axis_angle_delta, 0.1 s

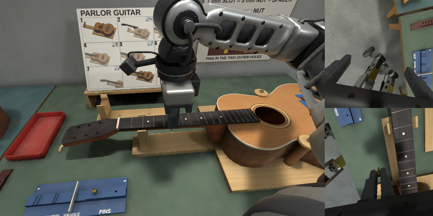R 323 -191 1018, 0 -1 -100, 91 -42 0, 8. L 269 328 1033, 0 -1 -100, 65 -76 0, 110. Base. Head -30 41. Camera 113 -42 1278, 65 -38 -66, -50 -87 0

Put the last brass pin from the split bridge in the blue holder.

right position: -0.5 6.4 -0.1; rotation: 0.94 -0.16 -0.32 0.3; gripper: 0.0
left position: 0.0 0.0 0.0; rotation: -0.98 -0.04 0.20 0.1
base: 0.0 0.0 0.0
